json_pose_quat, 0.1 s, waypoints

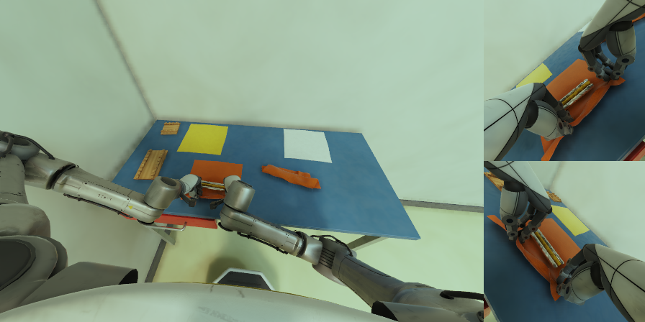R 461 93 159, 2 0 -100, 94 34 2, 0, tips 18 44 133, 25 60 135, 6 60 134, -11 56 132. L 449 238 159, 0 0 -100, -99 17 0, 0, tips 17 -42 136, 26 -55 136, 6 -58 136, -11 -52 132. Base. Head 6 50. Camera 131 11 796, 64 7 -77, 11 -99 0
{"right": {"position": [0.461, 0.093, 0.159], "rotation": [0.009, 0.573, 0.819, 0.008], "gripper": 0.000, "thumb": [0.018, 0.044, 0.133], "index": [0.025, 0.060, 0.135], "middle": [0.006, 0.060, 0.134], "ring": [-0.011, 0.056, 0.132]}, "left": {"position": [0.449, 0.238, 0.159], "rotation": [0.003, 0.646, -0.764, 0.000], "gripper": 0.000, "thumb": [0.017, -0.042, 0.136], "index": [0.026, -0.055, 0.136], "middle": [0.006, -0.058, 0.136], "ring": [-0.011, -0.052, 0.132]}, "base": [0.000, 0.000, 0.000], "head": [0.106, 0.874]}

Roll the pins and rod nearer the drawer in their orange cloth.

{"right": {"position": [0.461, 0.092, 0.159], "rotation": [0.007, 0.573, 0.819, 0.007], "thumb": [0.019, 0.055, 0.129], "index": [0.024, 0.053, 0.133], "middle": [0.006, 0.058, 0.134]}, "left": {"position": [0.453, 0.238, 0.164], "rotation": [0.003, 0.644, -0.765, -0.003], "thumb": [0.019, -0.062, 0.129], "index": [0.023, -0.045, 0.133], "middle": [0.006, -0.051, 0.134]}, "head": [0.107, 0.874]}
